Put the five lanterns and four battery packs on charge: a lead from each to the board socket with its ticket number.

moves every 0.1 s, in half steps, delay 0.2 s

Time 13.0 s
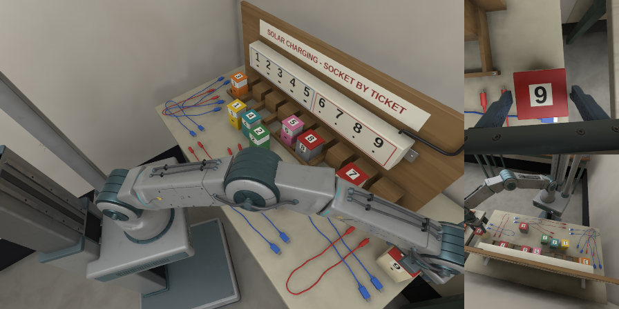C554 R597678288522596514555500416087e502598304

R502502501e505506508
R501500498500500500500
hold
R500498500
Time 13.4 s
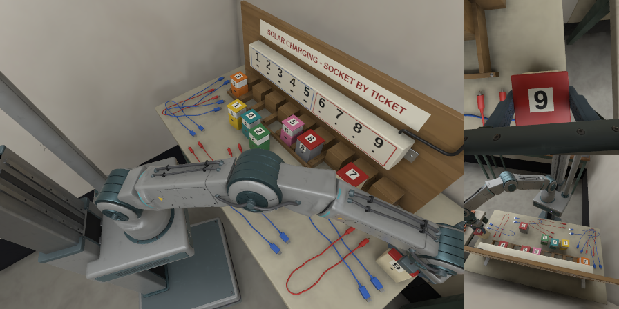C554 R597680288522596515556500417070e503600305

R500482500
R500462504
R490438527
R478430557
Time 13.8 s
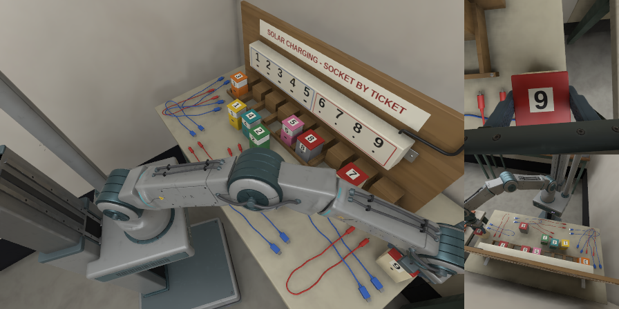C554 R597679288522597514555500417071e503600306

R467444586
R459472602
R458490608
R461494608
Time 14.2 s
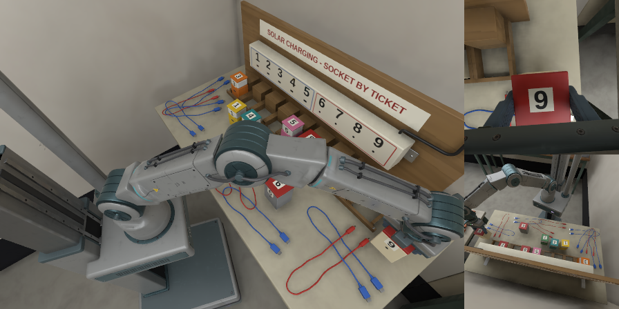C554 R593669302522596514555499417071e498589312

R480492599
R503494585
R522496559
R529498533
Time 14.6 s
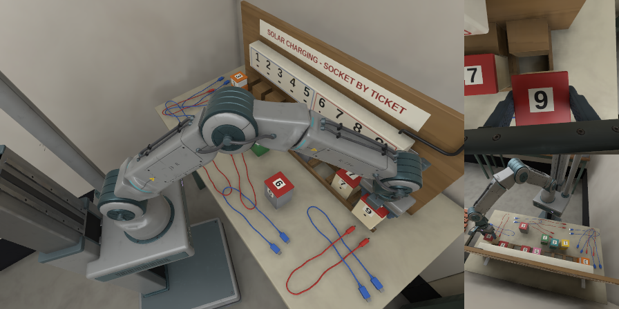C554 R587669324522596514555500417071e492580325

R519494512
R506492502
hold
hold
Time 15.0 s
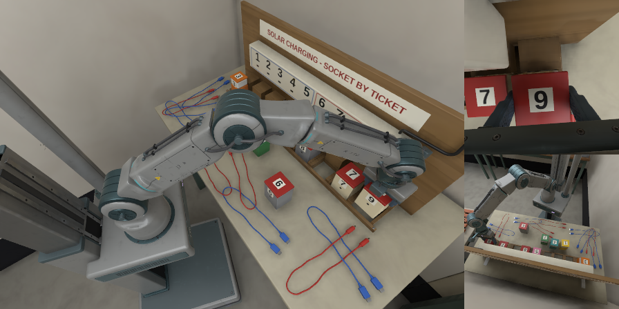C554 R592670331522596514555500417071e495585329

hold
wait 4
R496502500501502498500
R496516500
R497528501
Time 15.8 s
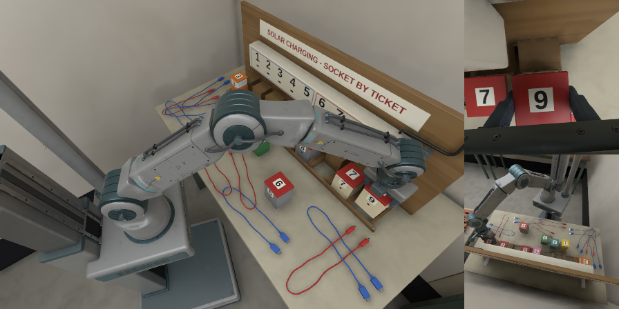C554 R592670330522596514555500417071e496585328

R500532500
R497528501
R497514501
R497502501
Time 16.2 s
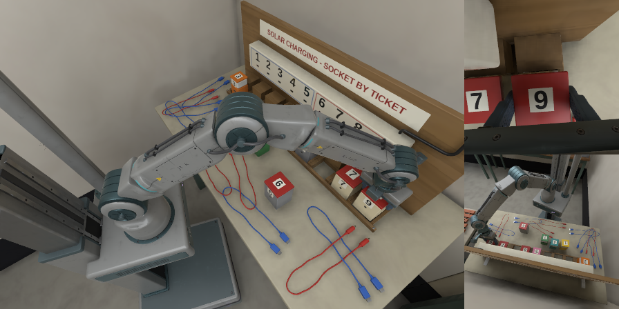C554 R592677330523596514554500416071e497587328

R498494499
hold
hold
R498498499500500500510
R498498499500500500509
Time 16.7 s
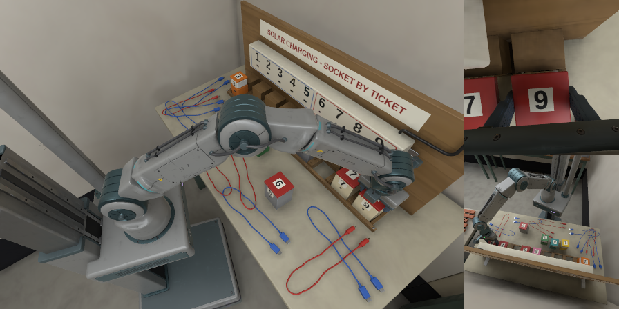C554 R592680331523596514554500416071e498588328

hold
hold
R496494500
R492478497
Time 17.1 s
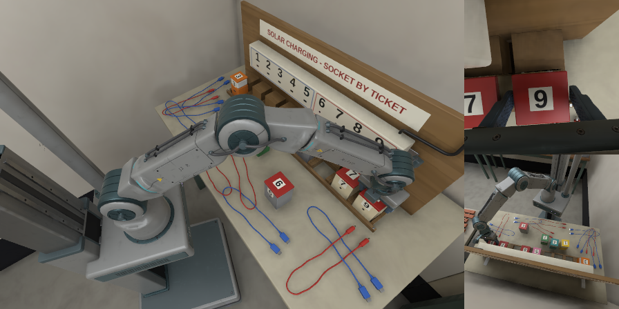C554 R592679330523596514554500416080e498588328

R480458502
R464440513e462448516
R442442536499498502487
R420456570498496503500
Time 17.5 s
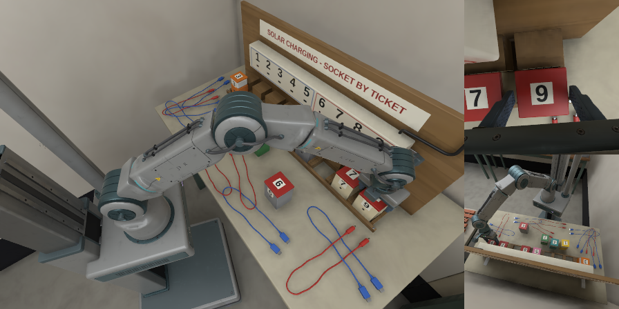C554 R590675330523596515554500416080e495584328

R411476585498496503500
R407486591498496503500
R407492591498496503500
R407494591498496503500
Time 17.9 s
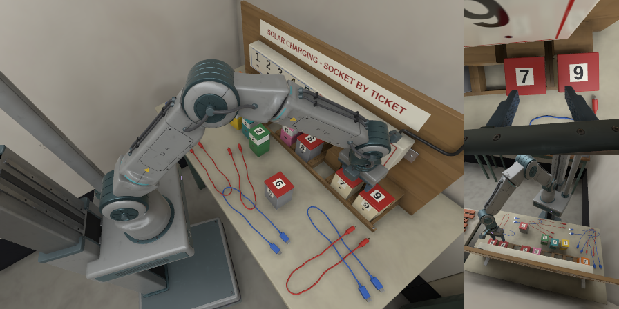C554 R577666340522597514556500417067e483571336

R407498591498496503500
R407498591498496503500
R407498591498496503500
R407498591498496503500
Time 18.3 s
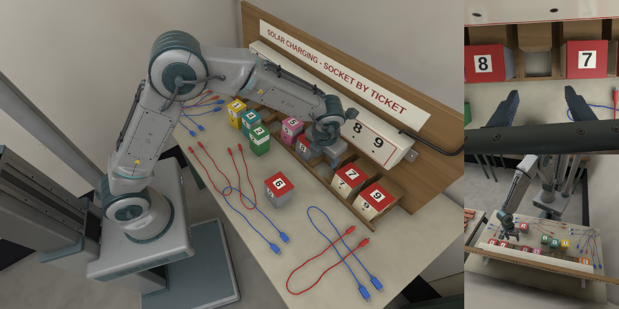C554 R555664362519597513558500419067e469561344

R407498591498496503500
R409498592498496503500e445486534
R409496592498496503500e448490533
R406498592498496503500e452492531
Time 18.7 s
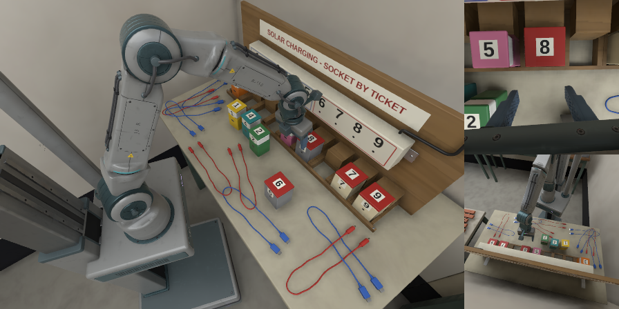C554 R535664382517598512561499420067e457557350

R407498591500496504500e454494528
R407498591500496504500
R409498592499496502500
R409498592499496502500
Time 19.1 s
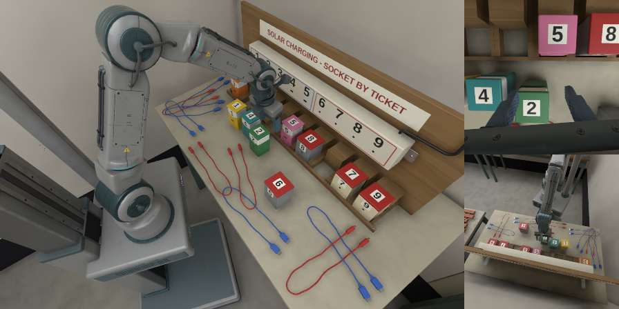C554 R516663402514598511563500422067e447555357

R408498589498496503500
R413498585498496503500
R429498571
R451500547499498502500
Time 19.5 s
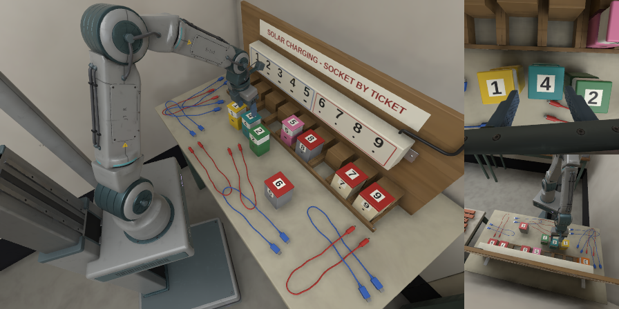C554 R496663422512599511565500424067e438555364

R474500526
hold
hold
R500498500
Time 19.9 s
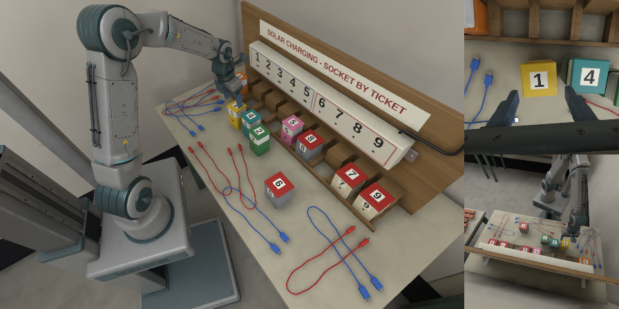C554 R485663433511599510566500425067e434557368

hold
R502506501
R505520503
R508536505
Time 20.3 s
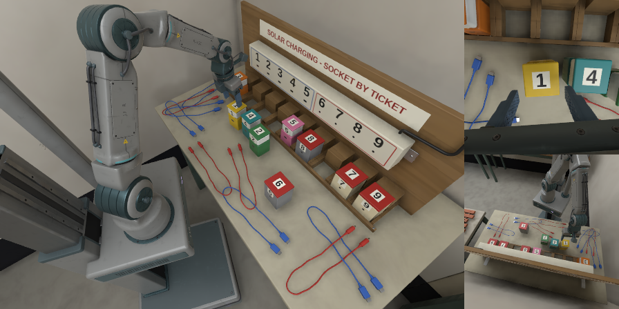C554 R485663434511599510566500425067e434557368

R511550509
R511550509
R509542508500502500500
R506528506
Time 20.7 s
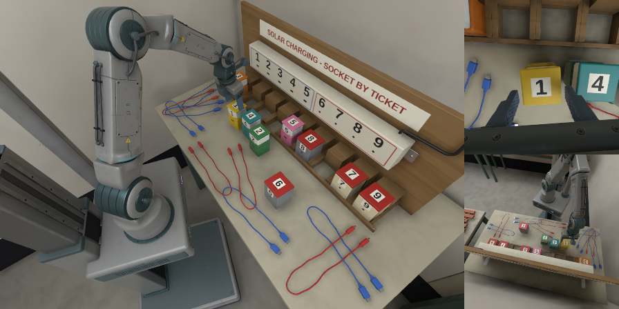C554 R486670435511599510566500425067e436560372

R503516502
hold
hold
R500500500500500500483
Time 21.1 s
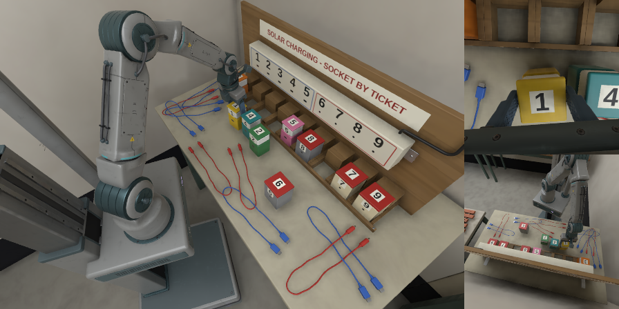C554 R488677436511599510565500424067e439563376

hold
hold
hold
R500496500
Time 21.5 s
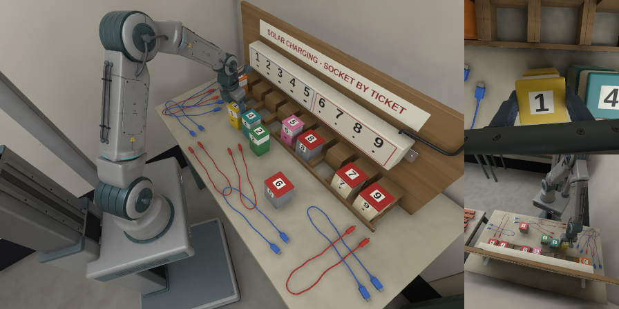C554 R488677436511599510565500424061e439564376

R500482500
R501462503
R507446526501504498500
R515440555501510498500
R522462585500514500500
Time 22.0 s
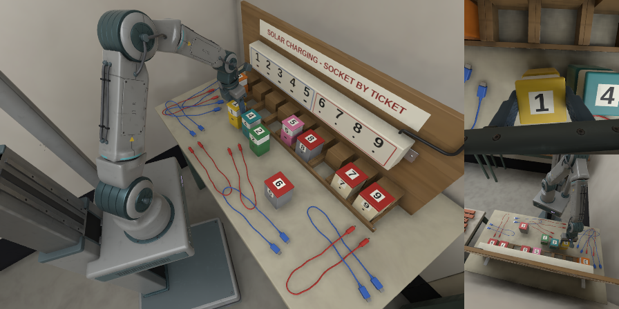C554 R488675436511599509565500424062e438562375

R531486600500516500500
R542502595500512500500
R546504577503508499500
R546502550503504499500
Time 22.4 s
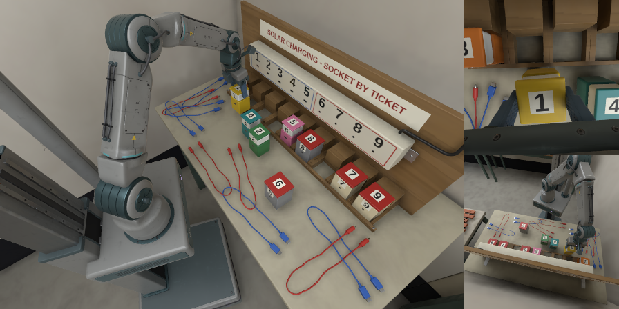C554 R492665452512599508558500419062e439569383

R537500531
R522498514
hold
hold
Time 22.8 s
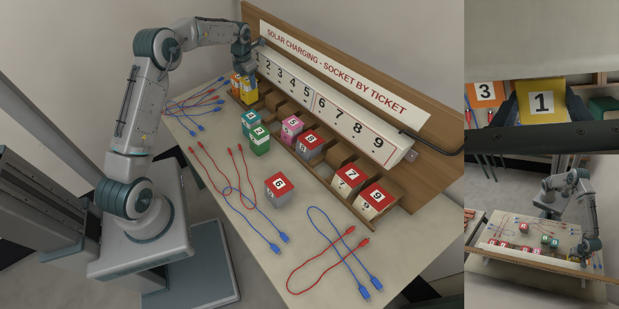C554 R501667465512599508555500417062e446581391

hold
R498510499
R498522499
R500536500e497514512
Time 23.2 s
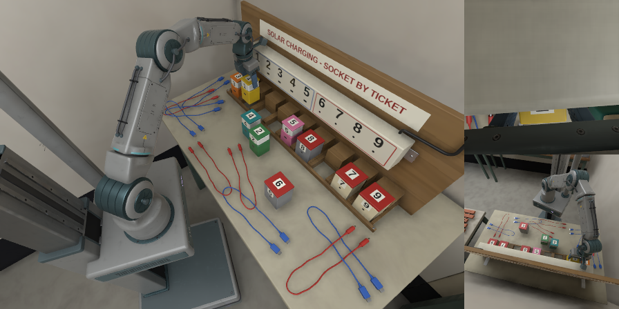C554 R502667465512599508555500417062e446582392

R500540500
R500534500
R501520498
R499510497
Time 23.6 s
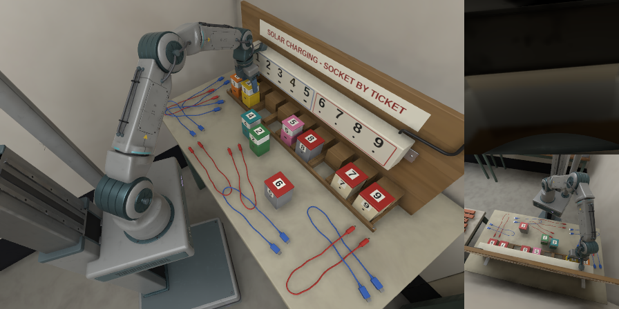C554 R502674465512599508555500417062e446584394

R499502497
hold
hold
R500502500500500500512
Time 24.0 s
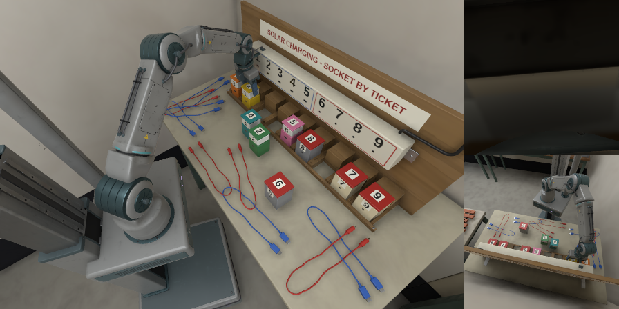C554 R502677465512599509555500417062e447585394

hold
hold
hold
R499496497
R496484495
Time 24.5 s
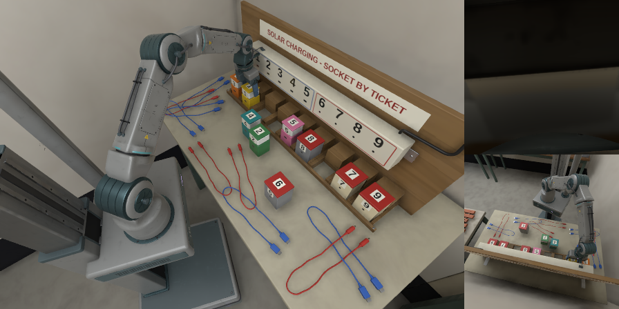C554 R502677465512599508555500417074e447586394

R492466490
R487444475
R486430455501500498493
R489432424503500495500
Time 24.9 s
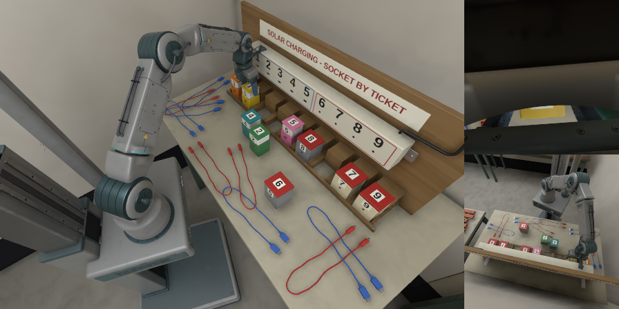C554 R501674464512599508555500417074e446583393

R494446397504500493500
R496466379504500493500
R498486376504500493500
R498508380504500493500
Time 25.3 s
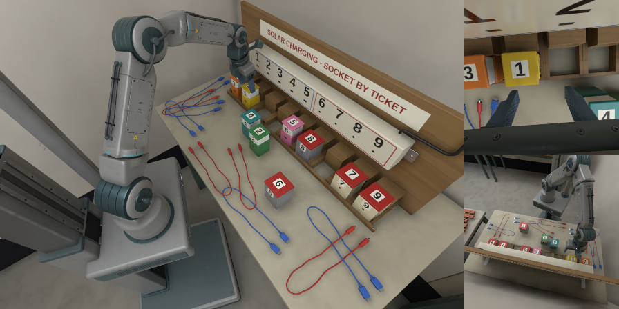C554 R499660449515598511555500417067e440567380

R497522392504500493500
R499522419
R500514451499500497500
R499508478
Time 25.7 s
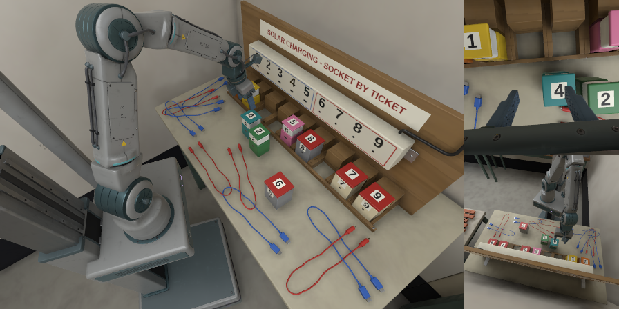C554 R498661424521597515555501417067e436554363

hold
R501500498500502500500
hold
hold
